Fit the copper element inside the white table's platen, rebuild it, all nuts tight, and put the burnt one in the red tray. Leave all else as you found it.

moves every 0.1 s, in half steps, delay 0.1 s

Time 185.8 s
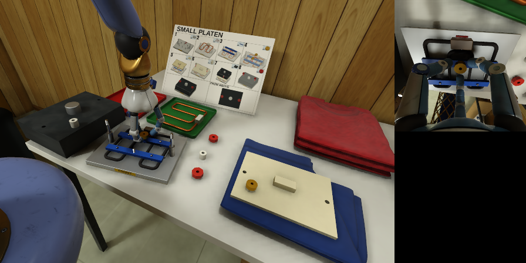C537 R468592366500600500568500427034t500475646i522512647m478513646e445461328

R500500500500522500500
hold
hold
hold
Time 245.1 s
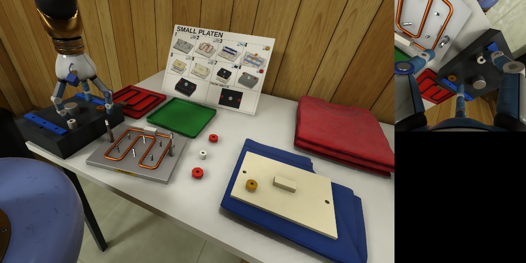C537 R428575371500600500403500524095t500440647i547527647m455526647e460458319

R438500494499608503500t500508499i490494494m510494491
R438500494500608500500t500508500i489494490m510494488
R436500495500608500500t500509499i489494488m510494490
R437502497501606502500t500512493i491495491m504498494
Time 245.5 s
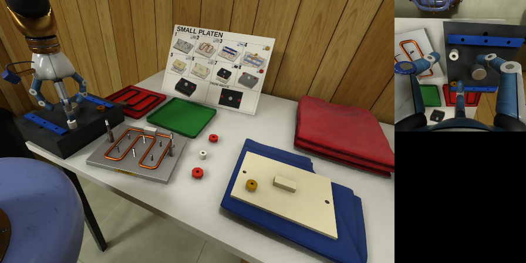C537 R415576370500600500450500587067t500450646i534519642m468518639e445455321

R441510495501606502500t500512490i497498495m503498497
R453520495501596502500t500512488i498499498m503499499
R470528498501574502500t500510493i498499499m501499499
R486524498501546502500t500505501i493496498m506497498
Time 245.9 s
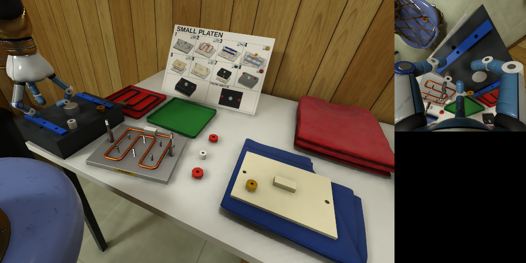C537 R403578369500600500525500597047t500465637i526515633m474515633e431455322

R495514498500522500500t500495504i499499500m501499500
Rt500498500
Rt500502495
Rt500505496
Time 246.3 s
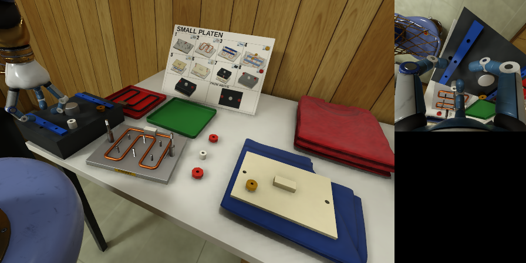C537 R401581369500600500546500589042t500466637i523513632m477513632e427456323

Rt500503497i495498498m504498498
Rt500508496i488494494m511494494
Rt500501500i501501501m499501501
hold
